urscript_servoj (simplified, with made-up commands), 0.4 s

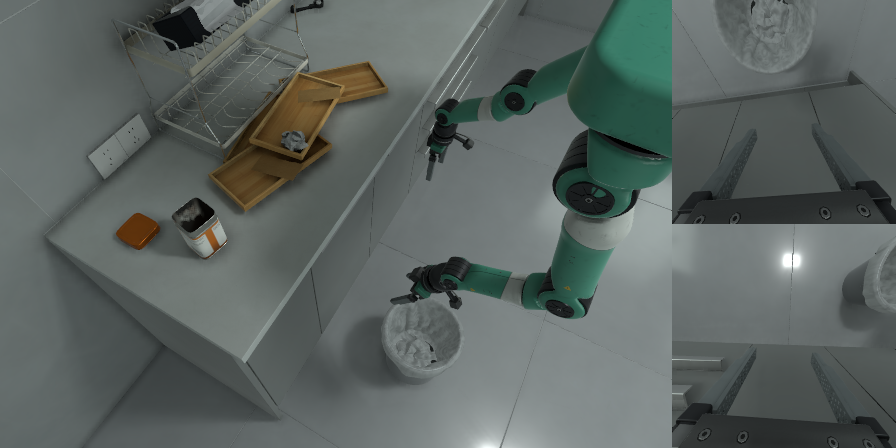R joints 7 31 24 0 -55 -7, 358 -244 552, 0 0 -100, 0 100 0, 80. L joints 0 -20 84 0 -35 0, 237 199 554, 48 0 -88, 0 100 0, 80. Torso joints 202. Base. Camera 77 720 1672, 33 -45 -83, -83 -55 -3
right: servoj([0.1237, 0.5484, 0.4152, -0.0001, -0.9634, -0.1236])
right: rq_move(0)
left: servoj([-0.0013, -0.3561, 1.4633, -0.0011, -0.6075, 0.0019])
left: rq_move(0)
set_torso([0.202])
set_base([0.000, 0.000, 0.0000])

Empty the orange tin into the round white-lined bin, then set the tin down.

right: servoj([0.1244, 0.5886, 0.3123, 0.0000, -0.9014, -0.1244])
left: servoj([-0.0018, -0.3370, 1.4048, -0.0016, -0.5676, 0.0029])
set_torso([0.171])
